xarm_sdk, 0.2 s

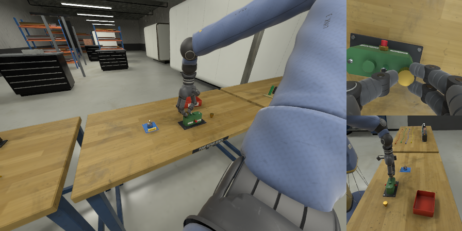R 505 -607 102, 0 -1 -100, 23 97 -1, 14, tips 0 -20 176, 15 17 178, -15 17 177. Camera 115 -73 475, 59 -62 -52, -73 -69 0
arm.set_servo_cartesian([505.0, -606.9, 101.5, -179.6, 0.2, 166.6])
arm.set_gripper_position(80)
arm.move_thumb(0.0, -19.9, 175.6)
arm.move_index(15.2, 17.1, 177.6)
arm.move_middle(-15.2, 16.7, 177.2)

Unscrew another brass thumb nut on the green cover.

arm.set_servo_cartesian([506.0, -606.7, 102.8, -179.6, 0.4, 191.1])
arm.set_gripper_position(2)
arm.move_thumb(0.0, 5.4, 163.4)
arm.move_index(15.2, -4.4, 168.2)
arm.move_middle(-15.2, -3.1, 168.4)
